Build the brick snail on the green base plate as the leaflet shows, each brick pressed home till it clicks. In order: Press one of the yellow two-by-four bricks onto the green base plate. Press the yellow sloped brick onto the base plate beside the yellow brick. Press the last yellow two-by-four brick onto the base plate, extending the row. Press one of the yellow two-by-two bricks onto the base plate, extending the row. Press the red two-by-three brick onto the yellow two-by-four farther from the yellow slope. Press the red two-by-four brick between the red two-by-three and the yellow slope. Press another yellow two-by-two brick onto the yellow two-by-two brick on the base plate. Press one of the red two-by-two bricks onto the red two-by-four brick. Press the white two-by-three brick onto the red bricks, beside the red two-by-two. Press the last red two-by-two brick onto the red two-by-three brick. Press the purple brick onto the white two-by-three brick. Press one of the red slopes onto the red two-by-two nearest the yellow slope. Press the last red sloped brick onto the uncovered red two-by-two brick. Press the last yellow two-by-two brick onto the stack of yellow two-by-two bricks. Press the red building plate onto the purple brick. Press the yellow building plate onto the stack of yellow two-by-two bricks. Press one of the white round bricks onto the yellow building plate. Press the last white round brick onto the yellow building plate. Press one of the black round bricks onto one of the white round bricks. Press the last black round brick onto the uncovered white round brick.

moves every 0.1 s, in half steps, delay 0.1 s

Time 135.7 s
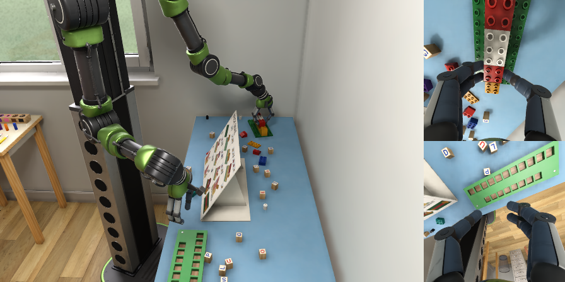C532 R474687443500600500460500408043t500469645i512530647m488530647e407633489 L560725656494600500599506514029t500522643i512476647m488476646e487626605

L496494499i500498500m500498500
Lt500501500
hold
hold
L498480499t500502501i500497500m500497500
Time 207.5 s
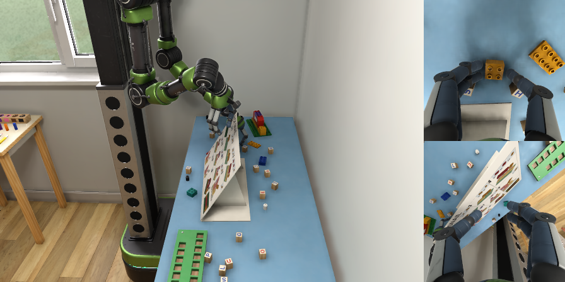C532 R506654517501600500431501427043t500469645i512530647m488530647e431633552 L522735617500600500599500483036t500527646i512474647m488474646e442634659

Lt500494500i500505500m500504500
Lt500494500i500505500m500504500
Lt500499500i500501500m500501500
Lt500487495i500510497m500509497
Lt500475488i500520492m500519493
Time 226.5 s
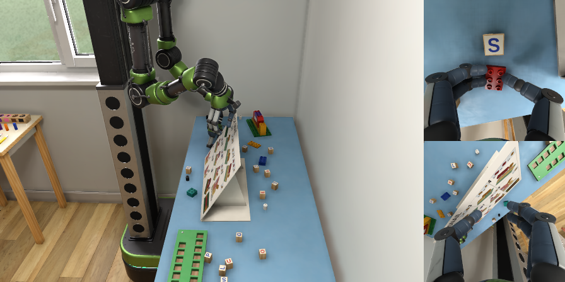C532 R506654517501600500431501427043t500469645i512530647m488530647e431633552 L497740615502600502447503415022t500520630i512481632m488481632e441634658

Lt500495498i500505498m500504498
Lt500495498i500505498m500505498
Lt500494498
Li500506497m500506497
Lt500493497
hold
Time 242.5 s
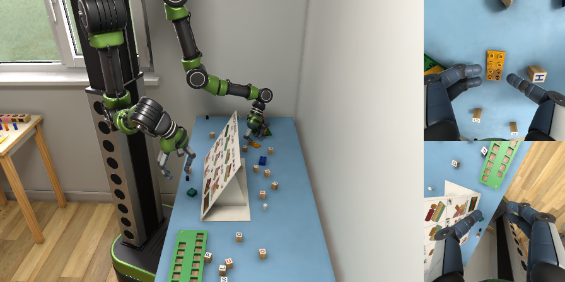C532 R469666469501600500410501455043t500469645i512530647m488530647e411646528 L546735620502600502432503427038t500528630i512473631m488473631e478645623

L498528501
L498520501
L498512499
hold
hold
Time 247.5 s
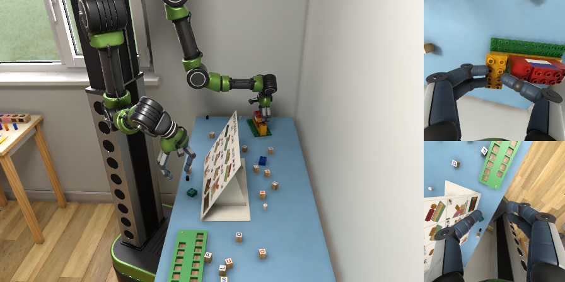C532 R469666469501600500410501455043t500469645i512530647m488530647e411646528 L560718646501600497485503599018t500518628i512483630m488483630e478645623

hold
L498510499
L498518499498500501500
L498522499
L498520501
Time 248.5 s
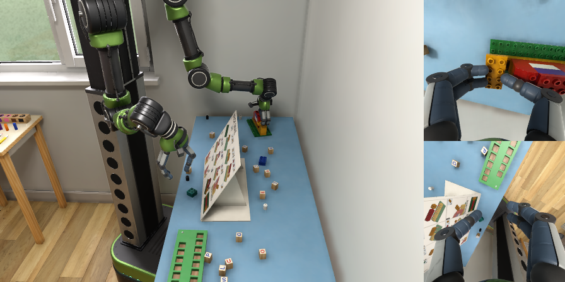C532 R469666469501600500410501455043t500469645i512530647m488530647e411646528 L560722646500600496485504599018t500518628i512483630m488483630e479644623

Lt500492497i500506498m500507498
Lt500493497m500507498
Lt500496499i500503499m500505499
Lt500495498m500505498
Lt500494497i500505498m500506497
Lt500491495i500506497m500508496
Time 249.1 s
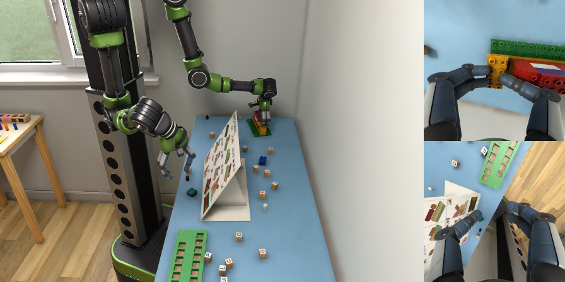C532 R469666469501600500410501455043t500469645i512530647m488530647e411646528 L560722646500600496485504599015t500516628i512484630m488484630e479644623

L498506499498500499500t500489494i500508496m500509495
L498512499m500510495
L498518501496500499500t500488494i500509496
L496524501496500499500
L496524501
L496524501496500501500
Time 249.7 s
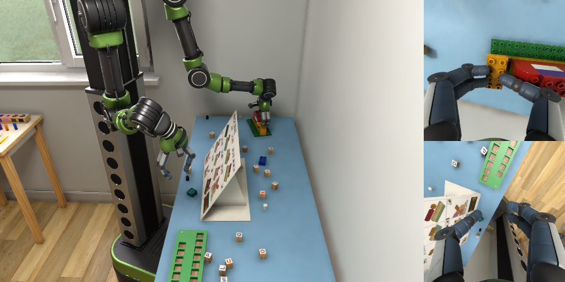C532 R468667469501600500410501456043t500469645i512530647m488530647e411646528 L560723646501600495484505599015t500516627i512484630m488484630e480644623

L496524501498500501500
L498520499501500502500t500492496i500507497m500509497
L498508499t500497499i500503499m500503499
L498494499t500501500i500500501m500500501
L498490499501500502500t500502500i500498500m500498500
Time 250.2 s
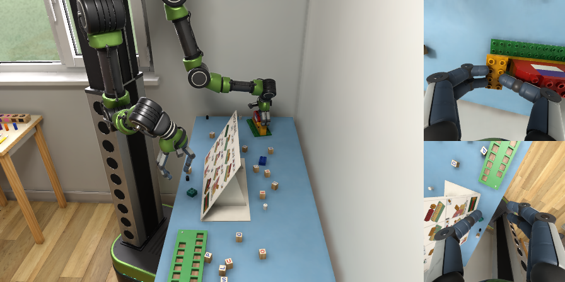C532 R468667469501600500410501455043t500469645i512530647m488530647e411646528 L560724646501600496484504599015t500516626i512483629m488483630e480644623

Lt500504500i500496500m500496500
Lt500505500i500495500m500495500
Lt500506502i500494501m500494501
Lt500505502m500496500
Lt500504502m500497500
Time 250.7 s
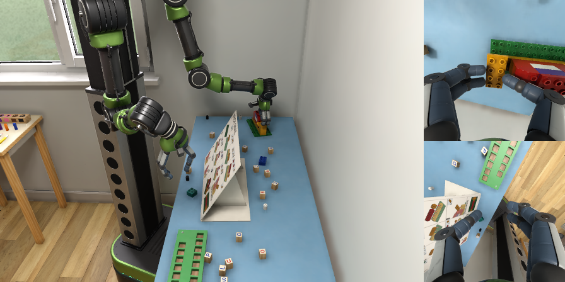C532 R468666469501600500410501455043t500469645i512530647m488530647e411646528 L560723646500600496484504599028t500522628i512477630m488477631e480644623

L500496500
L500484500
L495468503t500501501
L481450516
L463444532
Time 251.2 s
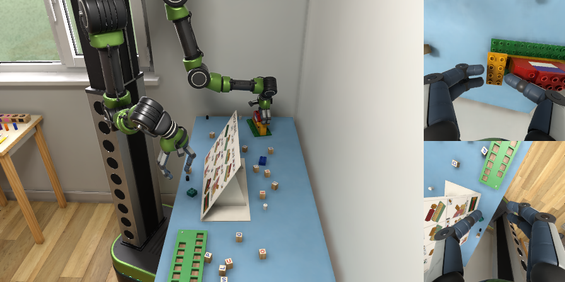C532 R469666469501600500410501455043t500469645i512530647m488530647e411646528 L560719646500600496484504599032t500525629i512476630m488476630e478645623

L446454548
L436470556
L441484551
L454494540
L471498523
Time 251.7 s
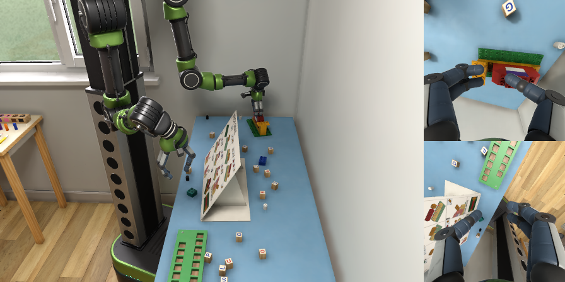C532 R468666469501600500410501455043t500469645i512530647m488530647e411646528 L550713655500600496484504599032t500525630i512476630m488476630e470646623

hold
hold
hold
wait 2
Lt500506506i500494506m500494506
Lt500522515i500479515m500479515
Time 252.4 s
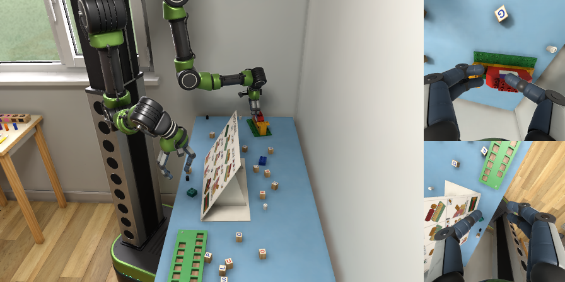C532 R469666469501600500410501455043t500469645i512530647m488530647e411646528 L548713657500600496484504599034t500526631i512475632m488475631e467646623

Lt500539517i500461517m500461517
Lt500540511i500457510m500457510
Lm500470502
Lt500515498i500485498
Lm500496499
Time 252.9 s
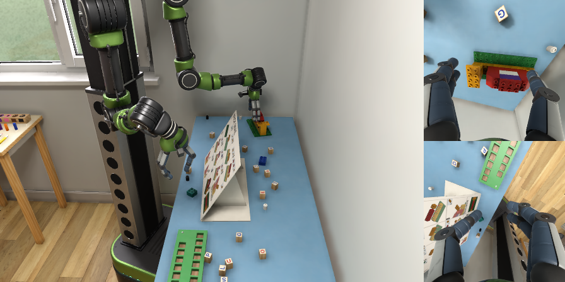C532 R469666469501600500410501455043t500469645i512530647m488530647e411646528 L548713657500600496484504599126t500572647i512427647m488428647e467646623

hold
L496498501t500497500i500504500m500504500
L481498508500494500500t500489500i500512500m500512500
L462498517500484500500t500489500i500512500
L436500531502464501500t500490499i500511499m500511499
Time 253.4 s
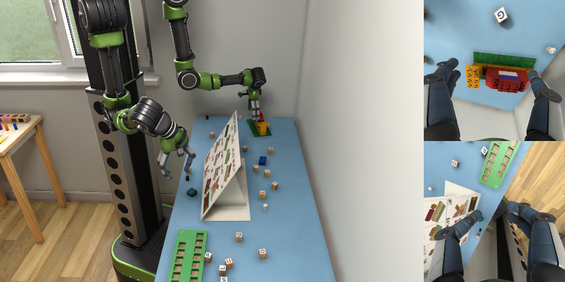C532 R469666469501600500410501455043t500469645i512530647m488530647e411646528 L545713658500600496482504598112t500565646i512436647m488437647e465646622

L418504547502446501500t500490499i500511499m500510499
L410514567504426501500t500489500i500512500m500511500
L418524586503414503500t500488500i500513500m500512500
L442538603503404503500t500488500i500513500m500513500
L469550612503404503500t500489500i500512500m500512500
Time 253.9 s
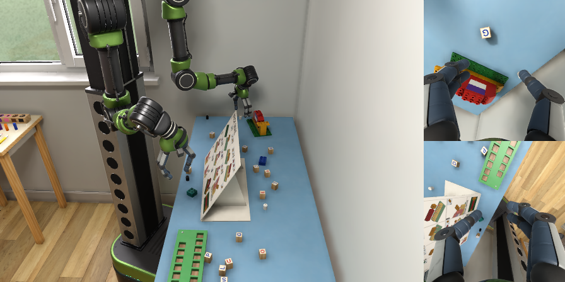C532 R468666469501600500410501455043t500469645i512530647m488530647e411646528 L530716671501600498438502578079t500550646i512454646m488453647e464646623

L495556612503412503500t500488500i500512500m500512500
L512554604504424501500t500488500i500512500m500512500
L518542583504444501500t500488500i500512500m500512500
L513530559502464501500t500488500i500512500m500512500
L508516533502480501500t500488500i500511500m500511500
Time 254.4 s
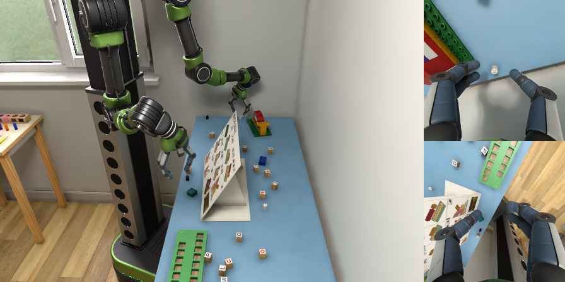C532 R469666469501600500410501456043t500469645i512530647m488530647e411646528 L532725689500600499409501542048t500534646i512469646m488468647e478644633

Lt500496499i500502500m500503500
Lt500490497i500508498m500508498
Lt500497500i500501500m500502500
Lt500490497i500508498m500508498
Lt500501501i500500501m500500501
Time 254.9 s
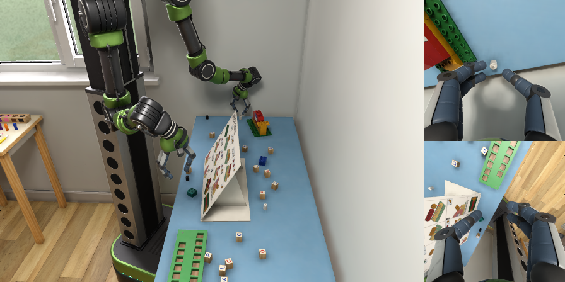C532 R469666469501600500410501455043t500469645i512530647m488530647e411646528 L532727692500600500407500536026t500522644i512478646m488479646e483642638

L498500501t500496499i500504499m500504499
L499510504t500504502i500498501m500498501
L499522504
L501532504
L499536502
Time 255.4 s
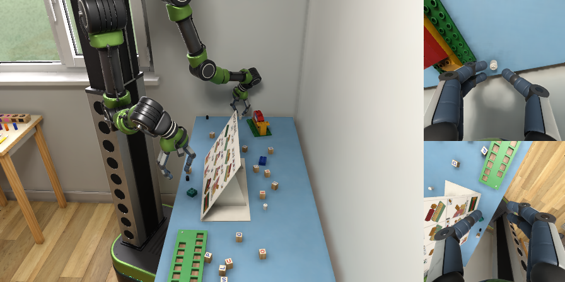C532 R469666469501600500410501455043t500469645i512530647m488530647e411646528 L533730692500600500407500536027t500523645i512479646m488479646e484642639

L499534502
L498528499t500496500i500503500m500503500
L498520499t500489500i500510500m500510500
L498514499t500497499i500502500m500502500
Lt500498500i500501500m500502500
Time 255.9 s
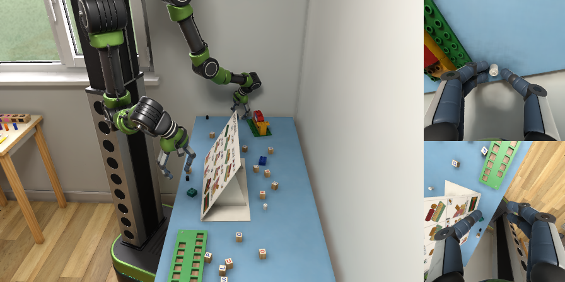C532 R469666469501600500410501455043t500469645i512530647m488530647e411646528 L533735693500600500407500536017t500517646i512483646m488483647e487640641

Lt500496500i500504500m500505500
Lt500496500i500504500m500505500
Lt500495500i500504500
Lt500498500i500501500
Lt500494497i500505498m500504498
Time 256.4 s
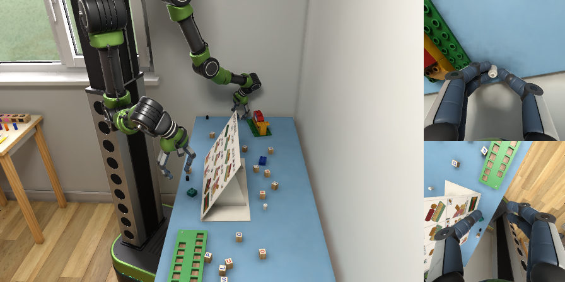C532 R469666469501600500410500455043t500469645i512530647m488530647e411646528 L533736693500600500407500536009t500513645i512486646m488488646e487640641

Lt500492496i500507497m500506497
Lt500496498i500504499m500503499
L498496499t500495498i500505498m500504499
L498480499t500495498i500507498m500504499
L499458498500502500500t500494498
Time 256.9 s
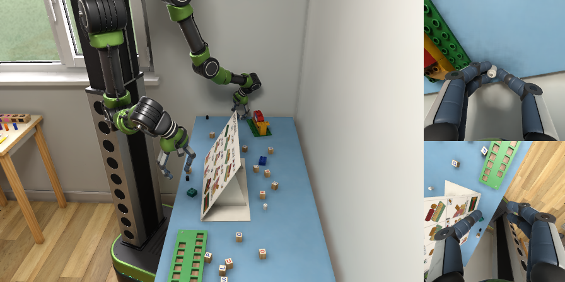C532 R469666469501600500410500455043t500469645i512530647m488530647e411646528 L533735693500600500407500536005t500511644i512487646m488490646e487640641

L510430494498508499500
L524410488498518499500
L542406482499530498500i500507497m500504499
L552414474499540498500t500492497i500509497m500505498
L563426473497548497500t500491496i500510496m500506497
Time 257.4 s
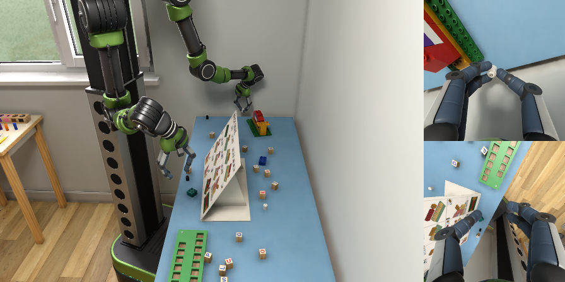C532 R469666469501600500410500456043t500469645i512530647m488530647e411646528 L537722691501600499411501546005t500511644i512487646m488490646e484642637

L566436470497550497500
L568446470497550497500t500491496m500506498
L568452470499544496500
L558460474499536496500
L549466480499526498500
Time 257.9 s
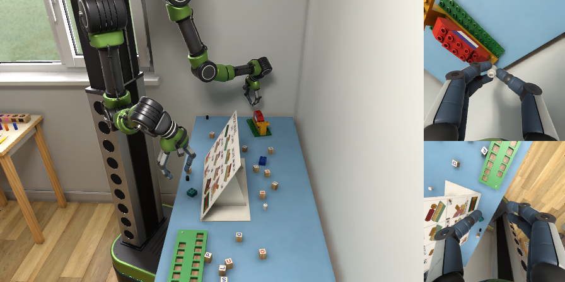C532 R469666469501600500410500455043t500469645i512530647m488530647e411646528 L551710685502600497431503572004t500510644i512488646m488492645e485642635

L530478487
hold
L503496497
Li500511496
L498498499501500498500
hold
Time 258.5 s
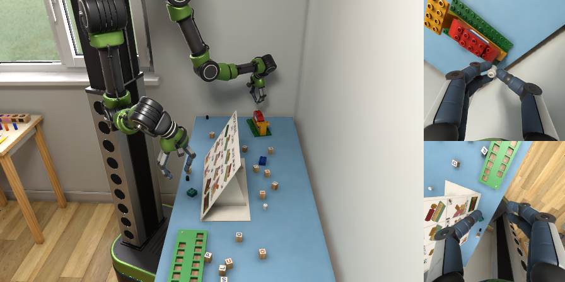C532 R469666469501600500410501455043t500469645i512530647m488530647e411646528 L556707683502600496437504578003t500510644i512488646m488492645e488641634

hold
B500499500
B503492500
B508479500
B512464500
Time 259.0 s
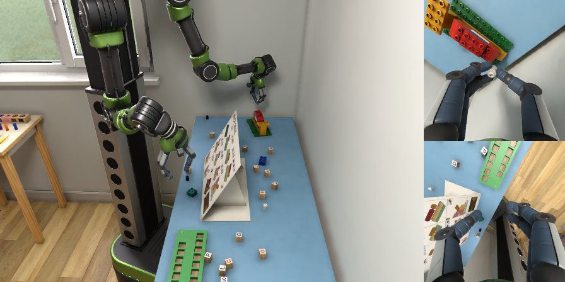C532 R468666468501600499410500456043t500469645i512530647m488530647e411646524 L556707682503600496437505578003t500510644i512488646m488492645e487641630

L497492487 B516453499
B518447499
B518447499
B516452500
B513463500
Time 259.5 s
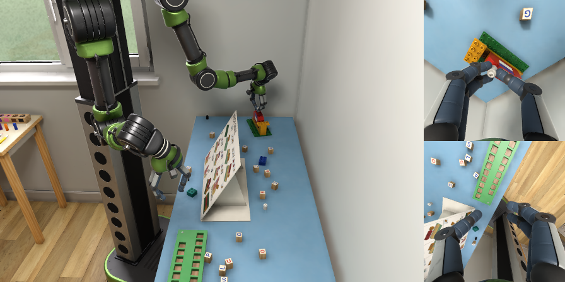C532 R466667438501600501410501456043t500469645i512530647m488530647e408646496 L553706651503600497437504578003t500510644i512488646m488492645e485641602

Lt500492497i500512495m500504499 B508477500
hold
hold
hold
hold
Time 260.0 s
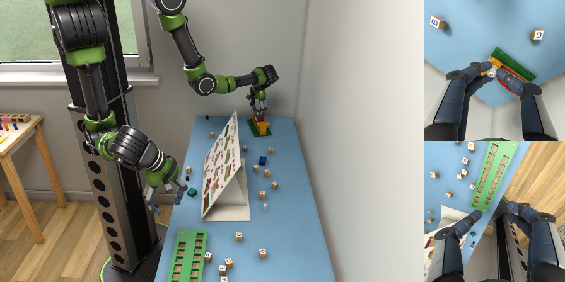C532 R465666431501600500410501456043t500469645i512530647m488530647e407646491 L553707644503600497437504578004t500511644i512488646m488492646e484641596

hold
hold
hold
hold
hold
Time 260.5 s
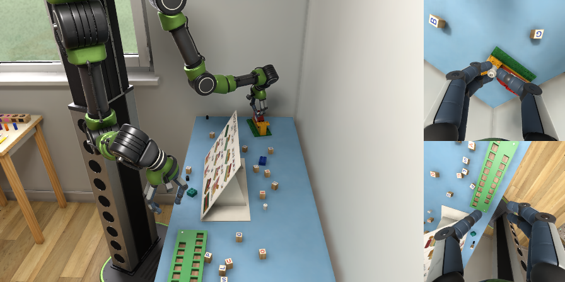C532 R465667430501600500410501456043t500469645i512530647m488530647e407646490 L553707644503600497437504578004t500511644i512488646m488492646e484641596

L499502504498500499500
L499514502494500498500
L502528501488500497500
L501532498489500495500
L500530500
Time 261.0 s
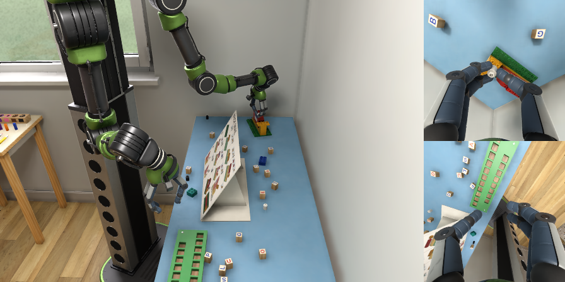C532 R465666431501600500410501456043t500469645i512530647m488530647e407646490 L553710644504600493437508578004t500511644i512488646m488492646e485641597

L498528499
L498530499
L498528499500500500500
L500522500
L502516501
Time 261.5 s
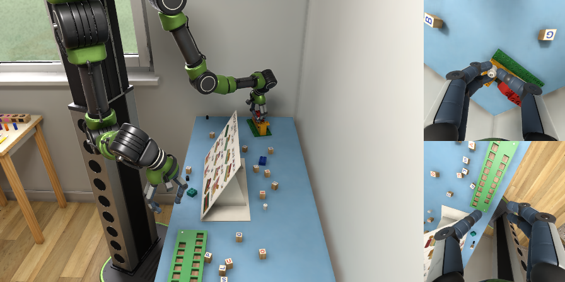C532 R465666431501600500410501456043t500469645i512530647m488530647e407646490 L553715644505599491438510577004t500511644i512488646m488492646e486641597

L501510502
L501506502
L499504502
L499504502
hold
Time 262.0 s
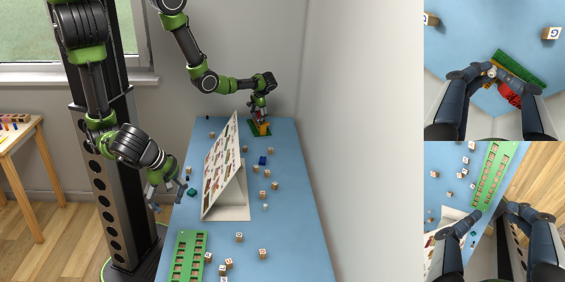C532 R465666431501600500410501456043t500469645i512530647m488530647e407646490 L554718645505599491438510577003t500511644i512488646m488492646e487640598

L498502499
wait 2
L498500499
L498498499
L499496498504500501500
L499496496506500502500
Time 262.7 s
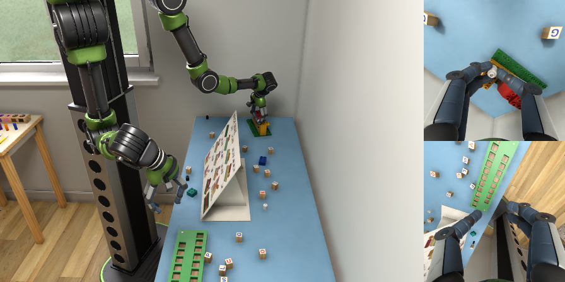C532 R465666431501600500410501456043t500469645i512530647m488530647e407646490 L554718645505599491438510577003t500511644i512488646m488492646e487640598

hold
L499500498
L498502499
hold
L499502502
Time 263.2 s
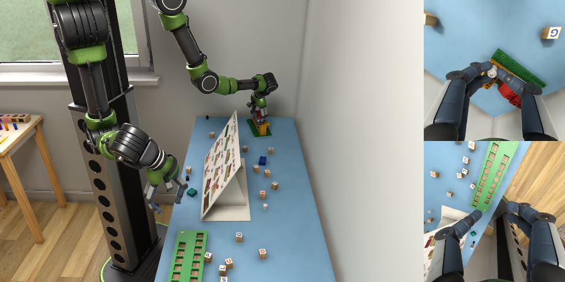C532 R465666431501600500410501456043t500469645i512530647m488530647e407646490 L554718644504600493437508578003t500511644i512488646m488492646e487640598

hold
hold
Li500512494m500504498
hold
L498502499
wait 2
L498504499
L498506499
L498508499
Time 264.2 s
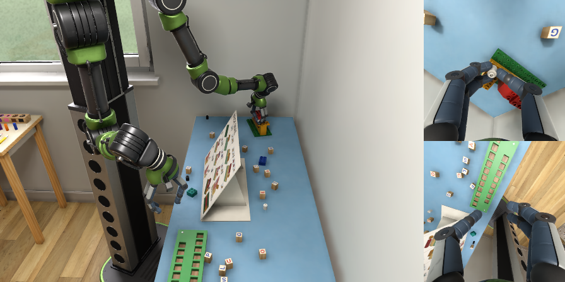C532 R465666431501600500410501456043t500469645i512530647m488530647e407646490 L554718644504600494437508578003t500510644i512488645m488492645e488640598

Lt500494498i500510496m500503499
Lt500498500i500503499m500501500
L498502499t500501500i500499500m500499500
L498492499t500503500i500498500m500498500
L498478499501500502500
